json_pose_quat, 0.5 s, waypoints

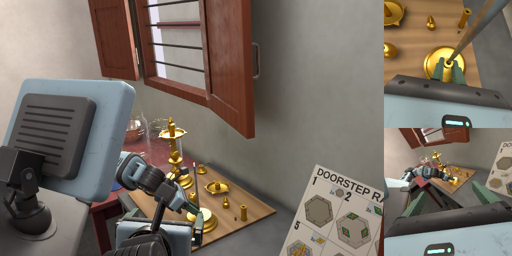R 405 -56 361, 20 94 -28, 96 -24 -11, 110. L 500 398 60, 67 5 -74, 7 -100 0, 19. Base. Camera 420 -587 718, 9 94 -34, 99 -12 -9
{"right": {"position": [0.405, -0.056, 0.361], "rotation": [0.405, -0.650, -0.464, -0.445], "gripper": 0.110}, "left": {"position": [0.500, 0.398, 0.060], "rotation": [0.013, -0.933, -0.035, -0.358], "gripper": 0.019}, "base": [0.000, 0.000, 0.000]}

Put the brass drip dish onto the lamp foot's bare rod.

{"right": {"position": [0.405, -0.057, 0.361]}, "left": {"position": [0.499, 0.397, 0.058], "rotation": [0.011, -0.934, -0.035, -0.354], "gripper": 0.038}}
